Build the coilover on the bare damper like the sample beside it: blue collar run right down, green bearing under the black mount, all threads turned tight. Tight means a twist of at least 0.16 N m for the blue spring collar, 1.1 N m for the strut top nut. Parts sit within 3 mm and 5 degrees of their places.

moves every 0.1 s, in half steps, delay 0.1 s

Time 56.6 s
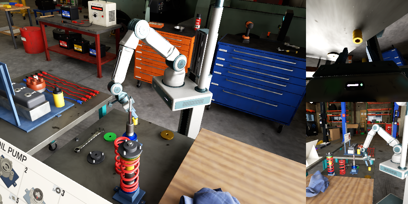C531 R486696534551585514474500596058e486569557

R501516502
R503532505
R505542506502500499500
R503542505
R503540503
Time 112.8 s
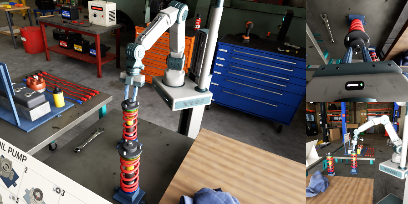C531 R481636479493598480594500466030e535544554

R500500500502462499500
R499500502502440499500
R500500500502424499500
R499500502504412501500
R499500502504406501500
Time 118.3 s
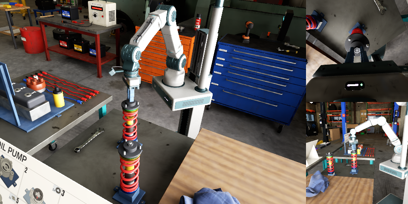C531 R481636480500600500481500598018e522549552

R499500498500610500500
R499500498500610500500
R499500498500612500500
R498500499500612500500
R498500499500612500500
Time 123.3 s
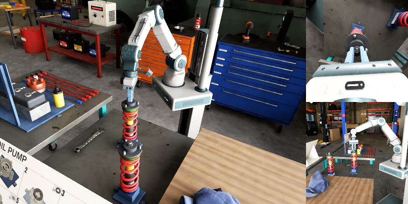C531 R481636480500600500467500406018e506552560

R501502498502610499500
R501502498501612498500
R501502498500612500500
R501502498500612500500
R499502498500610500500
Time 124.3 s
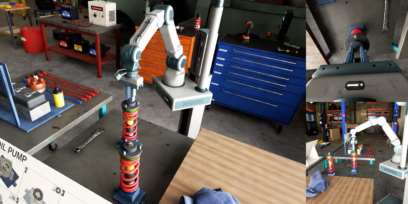C531 R481636480500600500429500570018e519549554

R499502498500610500500
R499502498500612500500
R499502498500612500500
R498502499500612500500
R498500499500612500500
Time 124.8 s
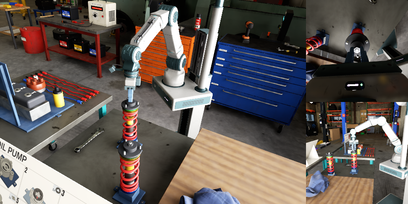C531 R481636480500600500521500598018e524549551

R498500499501610498500
R498500499501610498500
R498500499500612500500
R498500499502612501500
R498500499502610501500
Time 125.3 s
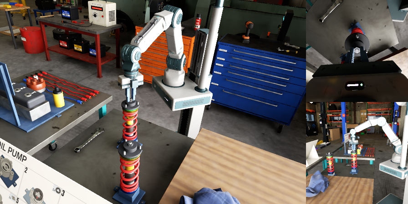C531 R481636480500600500594500534018e529549548

R498500499502610501500
R498500499500604500512
R498500499500568500500
hold
hold
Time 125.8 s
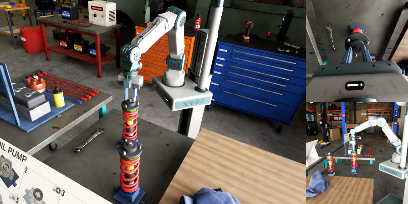C531 R481637480500600500594500465030e532550545

R500500500500492500500
R500500500500454500500
R500500500500414500500
R499498502500394500500
R499498502499390502500
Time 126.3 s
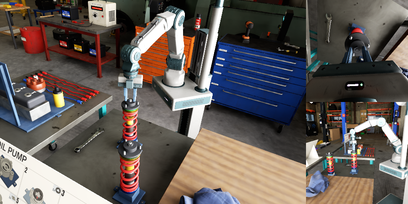C531 R481636480500600500599500516030e530550547

R500500500499388502500
R502500501500388500500
R500500500501390498500
R499500502500390500500
R499500502500388500500
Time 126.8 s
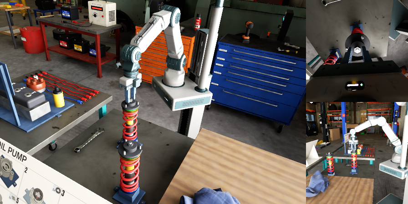C531 R481637480499600500540500592030e525549550

R500500500500388500500
R500500500498390499500
R500500500498390499500
R500498500500388500500
R500500500500388500500
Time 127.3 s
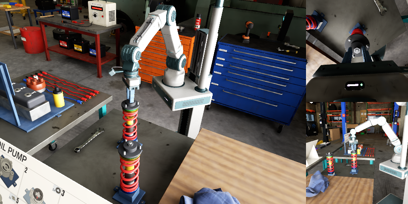C531 R481636480500600500443500582030e519549553

R500500500500390500500
R501500502500390500500
R502500501500388500500
R500500500500388500500
R500500500498388499500
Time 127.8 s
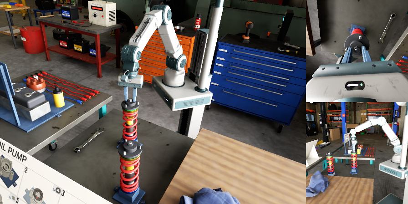C531 R481637480500600500400500496030e514550556

R500500500498390501495
R500500500499390502500
R500498500500388500500
R500500500500388500500
R499500502498390499500
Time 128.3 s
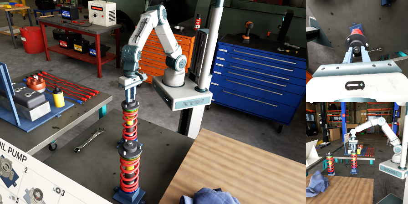C531 R481637479500600500450500413025e507552559

R499500502498390499500
R499500502500396500500
R500500500499434502500
R501498498499474502500
R500498500500496500500
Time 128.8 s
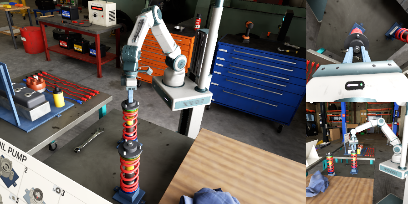C531 R481636480499600500518500402025e503553561

R500500500
R500502500500502500489
hold
R500504500500508500500
R500504500501544498500
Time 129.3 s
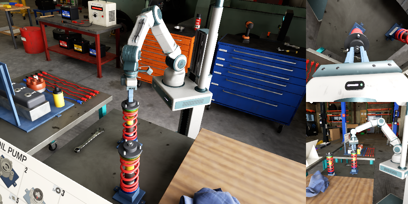C531 R481637480500600500515500401018e503553561

R500504500501584498495
R500504500500608500500
R501504498500612500500
R501504498500612500500
R501504498502614501500
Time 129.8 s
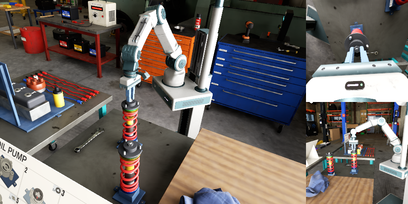C531 R481637480500600500434500425018e509551559

R501504498501614498500
R501504498501612498500
R501504498501612498500
R499504498502614501500
R499504498502614501500
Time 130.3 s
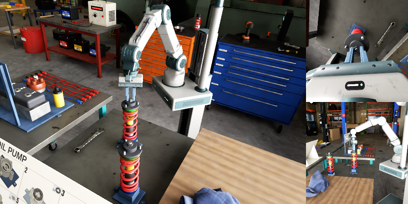C531 R481637480500600500401500517018e515550556

R499504498501612498500
R499504498500612500500
R499504498500614500500
R499504498500614500500
R499504498500612500500
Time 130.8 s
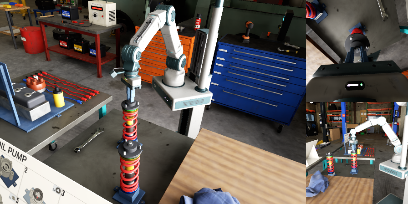C531 R481637480500600500461500592018e521549553

R498504499500612500500
R498504499500614500500
R498504499501614498500
R498504499501612498500
R498504499502612501500
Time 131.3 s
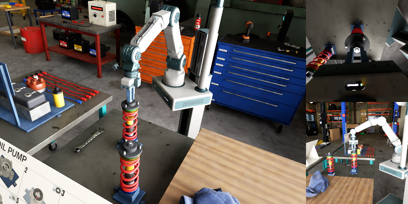C531 R481637480500600500557500582018e526549550

R498502499502614501500
R498502499500614500500
R498502499500612500500
R498502499500612500500
R498502499500604500512
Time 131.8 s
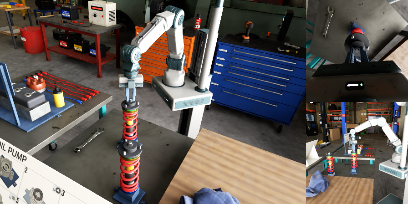C531 R481637480500600499599500485018e531550546

R498502499500566500500
R498502499500526500500
R499500502
R499498502500492500500
R500500500500454500500
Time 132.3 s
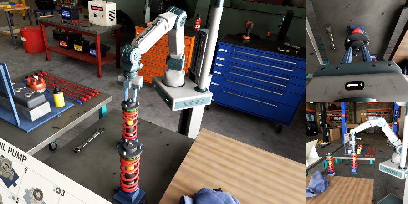C531 R481637480500600500595500467030e533550545

R500500500500414500500
R500500500500394500500
R499498502500390500500
R500500500500388500500
R500500500500388500500
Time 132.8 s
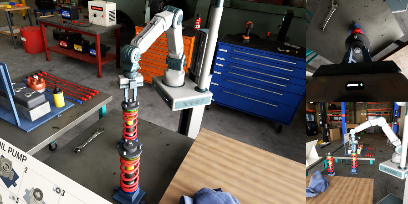C531 R481637480500600500585500553030e528549548

R500500500500390500500
R500500500498390499500
R499500502498388499500
R499500502500388500500
R502498501500390500500
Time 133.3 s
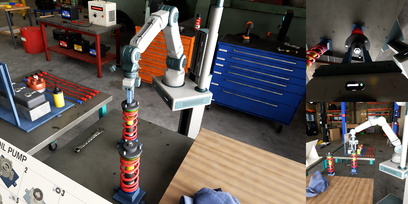C531 R481637480500600500500500600030e522549551

R500500500500390500500
R500500500500388500500
R500500500498388499500
R502500501498390499500
R499500502500390500500
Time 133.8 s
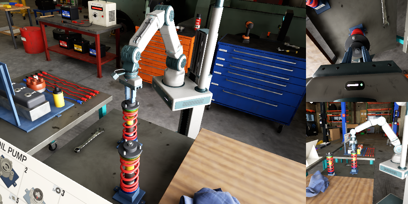C531 R481637480500600500416500554030e517549554

R500500500499388502500
R500500500498388499500
R502500501500388500500
R500500500499390502495
R500500500498390501500
